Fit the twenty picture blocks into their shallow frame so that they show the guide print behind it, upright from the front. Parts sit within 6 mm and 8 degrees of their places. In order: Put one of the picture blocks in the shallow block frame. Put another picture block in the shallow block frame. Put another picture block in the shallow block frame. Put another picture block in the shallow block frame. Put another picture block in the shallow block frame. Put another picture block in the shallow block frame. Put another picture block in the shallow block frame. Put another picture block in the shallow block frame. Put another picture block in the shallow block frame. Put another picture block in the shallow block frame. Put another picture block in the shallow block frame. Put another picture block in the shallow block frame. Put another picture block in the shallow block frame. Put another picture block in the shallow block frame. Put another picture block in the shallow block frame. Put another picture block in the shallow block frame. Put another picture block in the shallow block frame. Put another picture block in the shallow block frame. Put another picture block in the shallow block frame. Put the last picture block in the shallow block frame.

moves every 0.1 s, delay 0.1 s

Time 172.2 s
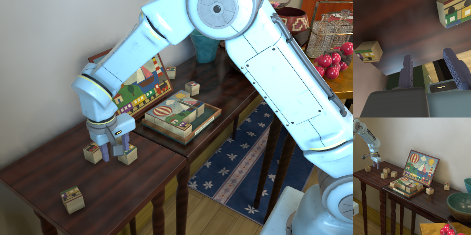C534 R458632390500600501573500568048e521530370

R458510458500505500500
R464512465500504501500
R472510473499503501500
R482507482499502500500
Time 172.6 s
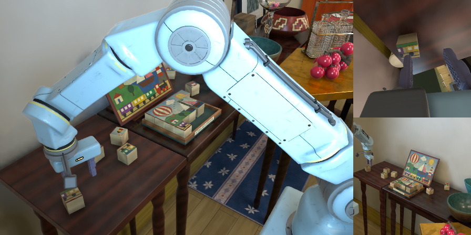C534 R441636373500600501578500562048e509540360

R491504491500501500500
R496502497
hold
hold
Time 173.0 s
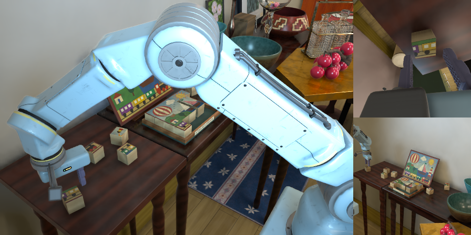C534 R437637369500600500579500561048e506544357

hold
R500503500
R500508500
R500514500500501500500
R500517501
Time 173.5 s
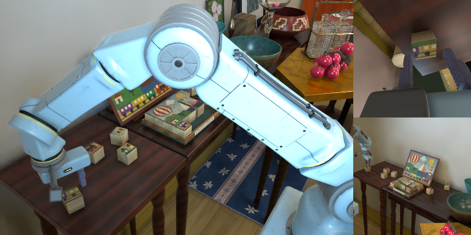C534 R437639369500600500579500561048e505545357

R501515501
R502510501
R501505501
hold
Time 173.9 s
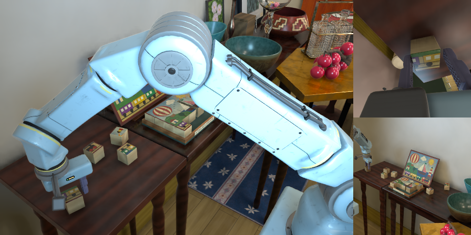C534 R438645369500600500579500561048e503547357

R500500500
hold
R500500500500500500460
R500500500500500500460
R500500500500500500460
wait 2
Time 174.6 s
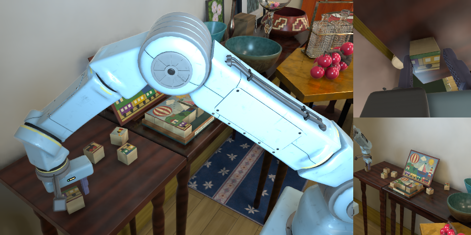C534 R438645369500600500580500561048e503547357

hold
R500500500500500500460
R500500500500500500490
R500500500500500500490
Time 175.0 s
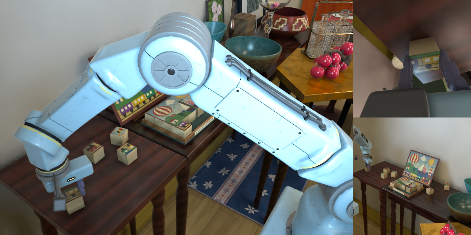C534 R438645369500600500580500561039e503547357

R500500500500500500490
R501499501
R504493504500499500500
R510484510
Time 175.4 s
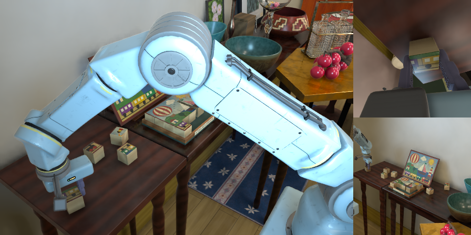C534 R438644370500600500579500561038e504546358

R520473520500498500500
R530468530500497500500
R537472537500496500500
R542481542500495500500
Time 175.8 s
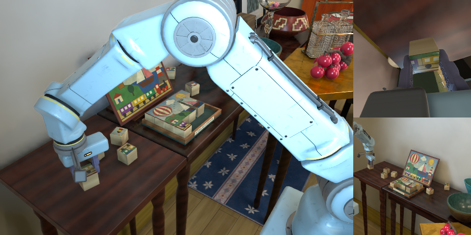C534 R450632382499600500577501564038e515535364

R545491544500495499500
R544498543500495499500
R543500542500495500500
R544500543500495500500
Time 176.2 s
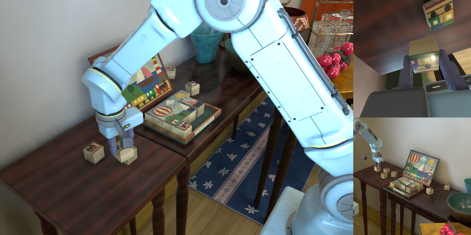C534 R470630402499600500571500570038e526527375

R544500544500496500500
R544500544500496500500
R544500543500495500500
R543500542500495500500
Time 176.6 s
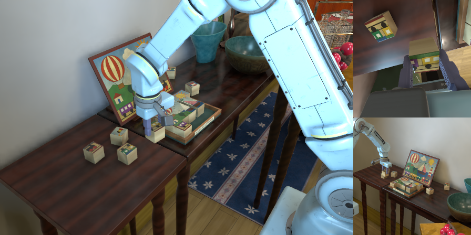C534 R487630420499600500567501574038e534524383

R544501544500495500500
R543502542500496500500
R540502539500496499500
R533502532500496499500
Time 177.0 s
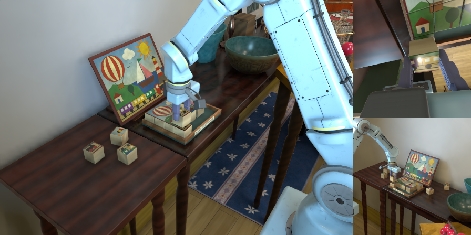C534 R506631439499600500561501579038e544524393

R522502522
R513501514500499500500
R506500506
hold
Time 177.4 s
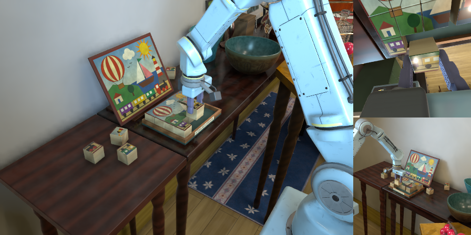C534 R514631448500600500558500581038e549525400

hold
hold
R500504500
R500509501
R499513501
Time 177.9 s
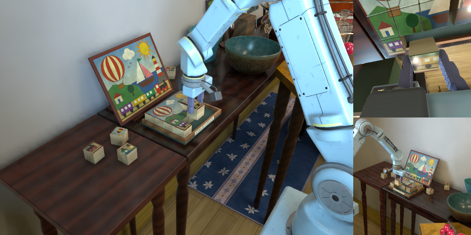C534 R514632448500600500558500581038e549525400

R499515500
R498513501
R496510503
R497508502
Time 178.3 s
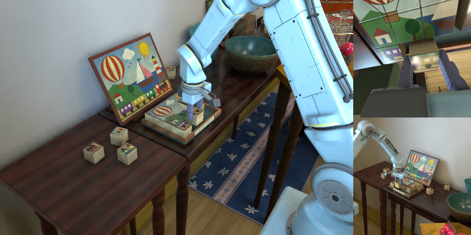C534 R514638448500600500559500581038e547528403

R498508501
R499509500
R499509498
R498507497
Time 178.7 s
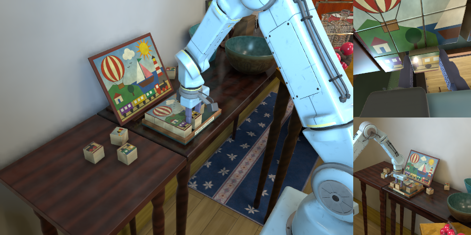C534 R513642449500600500559500581038e544530405

R498504497
R499502498
hold
hold
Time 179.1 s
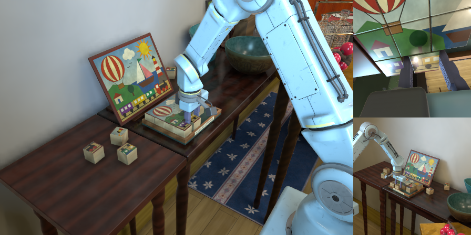C534 R512644448500600500559500581038e544531405

R500500500500500500510
hold
hold
hold
R500497500
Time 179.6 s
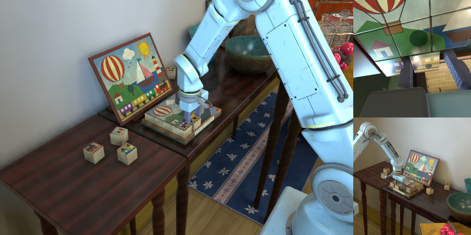C534 R512644448500600500559500581048e544531405

R500492500
R500484500
R500476500
R499475500500501500500
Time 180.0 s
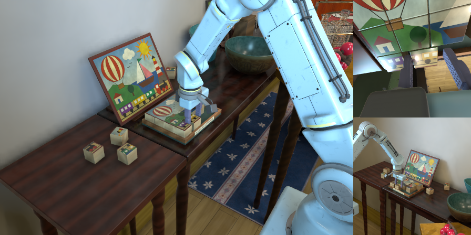C534 R512640448500600500559500581048e545529404

R499480500500502500500
R496489498500509500500
R491495495500519500500
R486500490500530500500
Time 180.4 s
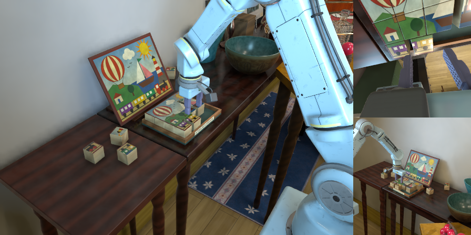C534 R511632447499600500564500577048e547525399

R481501487500542500500
R477500484500550499500
R475499484500553499500
R476499484500554500500
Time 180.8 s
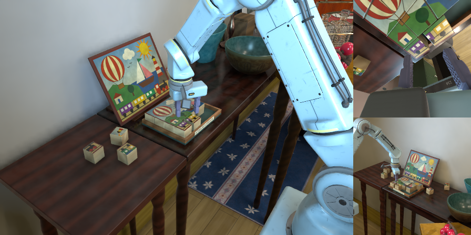C534 R502631441500600500598500518048e536526390

R476500484500554500500
R475500483500554500500
R476500484500553499500
R477500484500553500500
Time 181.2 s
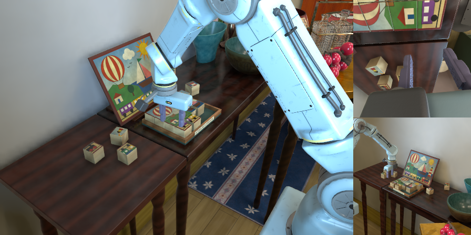C534 R493631434499600500585501448048e527529381

R475500483500554500500
R476502483500554500500
R475506484500554500500
R477509485500551500500
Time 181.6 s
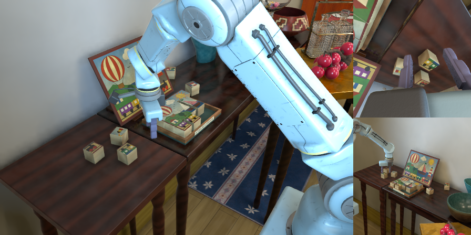C534 R482631426499600500520500402048e517534369

R478511486500547500500
R483510489500537500500
R490507493501523500500
R495504496501513500500
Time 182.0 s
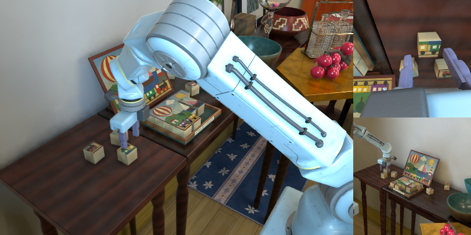C534 R472636420499600500450499414048e506544357

hold
hold
hold
hold
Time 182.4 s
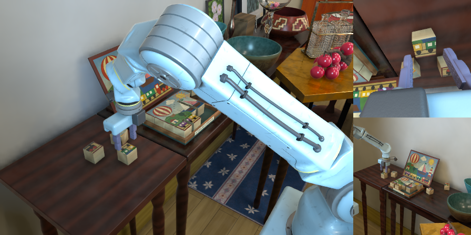C534 R472637419499600500444500417048e505545357

R500504500
R500509500
R500516500
R500520499
R499517498
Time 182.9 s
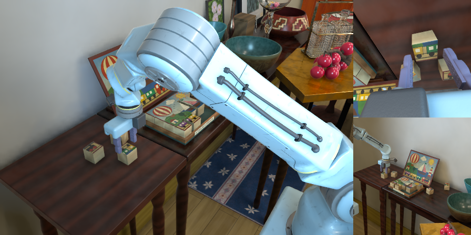C534 R472640419499600500444500417048e504547357

R499511499500499500500
hold
R500501500
hold
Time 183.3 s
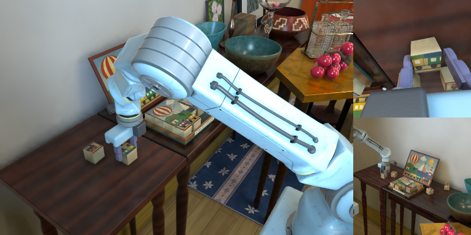C534 R471646419499600500444500417048e502550358

hold
R500500500500500500460
R500500500500500500460
R500500500500500500460
R500500500500500500460
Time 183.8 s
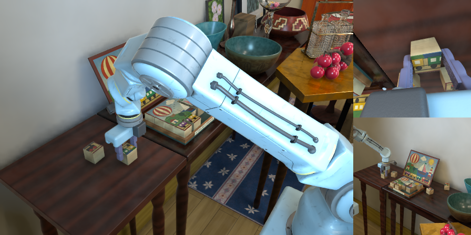C534 R471646419499600500444500417040e502550358

hold
hold
R500499500
R501493501500499500500
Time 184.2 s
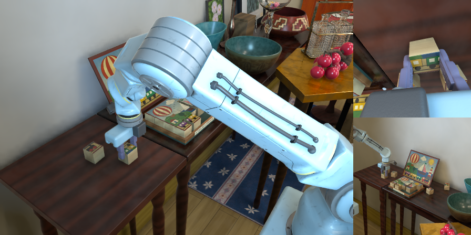C534 R471646419499600500444500417038e502550358

R502484502500496500500
R508474506500486500500
R515467511500475500500
R522471517499464500500
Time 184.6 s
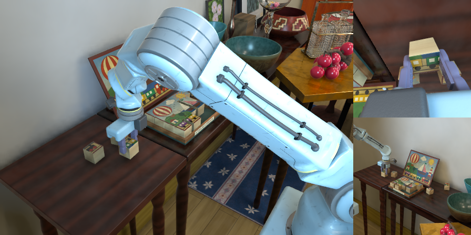C534 R473639420499600501453500412038e505545359

R527481520499454500500
R529491521500450500500
R530497522500448500500
R529500522500450500500
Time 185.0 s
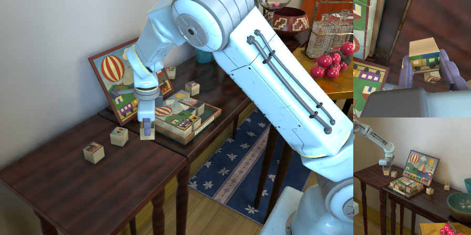C534 R484630429499600500517501401038e518533370

R529500523500449500500
R529499522500448500500
R528500521500449500500
R529501521500449500500
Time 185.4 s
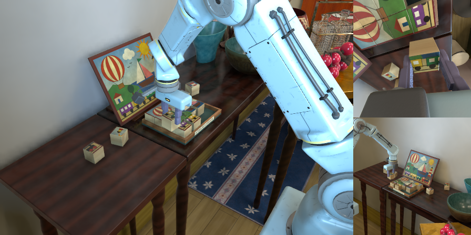C534 R497630439499600500581501442038e529528383

R529500521500449500500
R529501521500448500500
R528502521500451500500
R527502520500453500500
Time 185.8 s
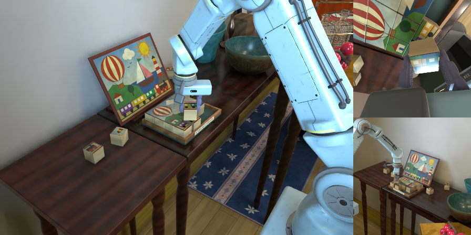C534 R509630448499600500599501516038e541526395

R524502518500456500500
R521502515500463500500
R514501510500476500500
R508500505500486500500
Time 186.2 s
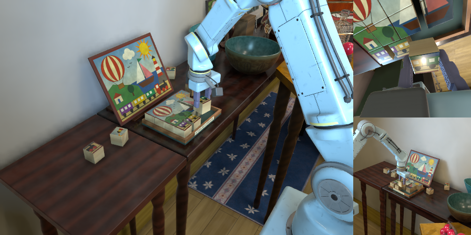C534 R521631457500600500565500576038e552526405

R502500502500494500500
hold
hold
R500500499
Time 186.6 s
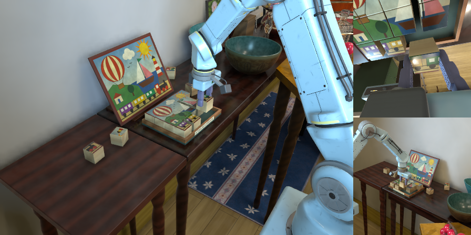C534 R522631458500600500558500581038e553527405

R500502500
R500506501
R500511501
R500515500
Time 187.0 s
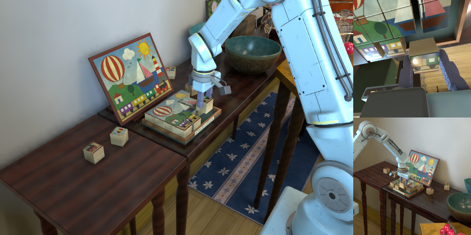C534 R522633458500600500558500581038e552527406

R498515501
R496512502
R496509503
R498508502
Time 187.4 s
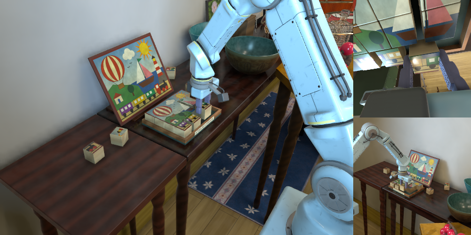C534 R521639459500600500558500581038e550530409

R499508500
R498509497
R496507495
R495504494
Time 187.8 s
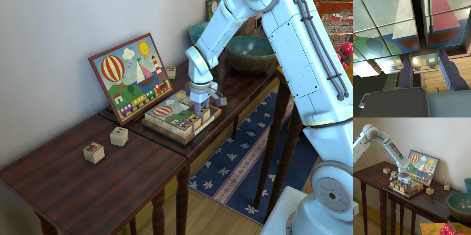C534 R520643458500600500558500581038e549532411

R496502494
R496502495
R497502497
hold
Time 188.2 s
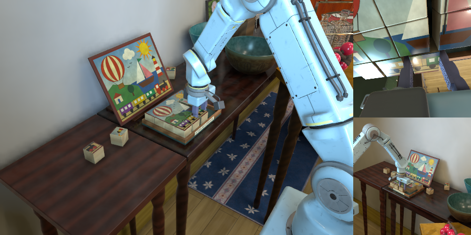C534 R518644456500600500558500581038e547533410

hold
hold
R500500499500500501510
hold
hold
